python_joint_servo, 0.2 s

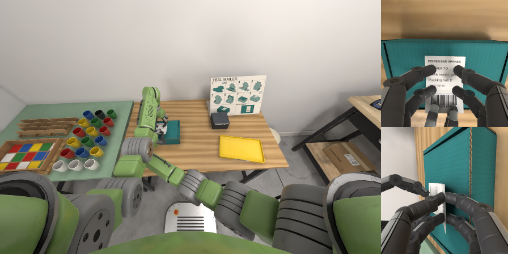R joints -58 30 10 47 101 86 48, 555 204 105, 79 -18 -58, -60 -2 -80, 0, tips 19 -4 144, 18 6 145, -18 4 145, -18 -5 145. L joints 1 25 37 37 138 122 -131, 627 207 118, 0 0 -100, 3 -100 0, 25, tips 18 21 147, 18 -21 146, -18 -20 146, -18 21 146. Torso joints 774. Base. Head 0 54. Camera 107 3 811, 58 0 -81, 0 -100 0
right.servo_j([-1.019, 0.528, 0.167, 0.812, 1.768, 1.502, 0.842])
right.gripper.move(0.000)
right.move_thumb(0.019, -0.004, 0.144)
right.move_index(0.018, 0.006, 0.145)
right.move_middle(-0.018, 0.004, 0.145)
right.move_ring(-0.018, -0.005, 0.145)
left.servo_j([0.014, 0.439, 0.642, 0.643, 2.406, 2.132, -2.292])
left.gripper.move(0.025)
left.move_thumb(0.018, 0.021, 0.147)
left.move_index(0.018, -0.021, 0.146)
left.move_middle(-0.018, -0.020, 0.146)
left.move_ring(-0.018, 0.021, 0.146)
torso.move(0.774)
base.move(0.000, 0.000, 0.000)
head.move(0.002, 0.949)

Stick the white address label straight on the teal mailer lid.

right.servo_j([-1.018, 0.533, 0.164, 0.806, 1.768, 1.499, 0.845])
right.move_thumb(0.018, 0.023, 0.126)
right.move_index(0.018, -0.034, 0.114)
right.move_middle(-0.018, -0.034, 0.115)
right.move_ring(-0.018, 0.034, 0.114)
left.servo_j([0.014, 0.435, 0.645, 0.645, 2.405, 2.134, -2.293])
left.gripper.move(0.026)
left.move_middle(-0.018, -0.021, 0.146)
